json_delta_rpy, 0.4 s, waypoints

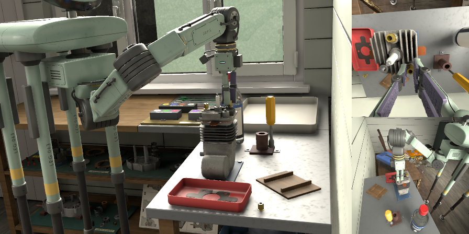R 556 257 234, 0 0 -100, -32 95 0, 12. Base. Camera 1313 -813 536, -65 71 -26, 75 66 -8

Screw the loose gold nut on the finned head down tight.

{"arm": {"position": {"x": 1.0, "y": 3.3, "z": -0.1}, "rotation": {"roll": 0.2, "pitch": -0.2, "yaw": -52.7}, "grip": 0.08}, "base": {"forward": -0.1, "left": 0.0, "turn_left": 0.0}}
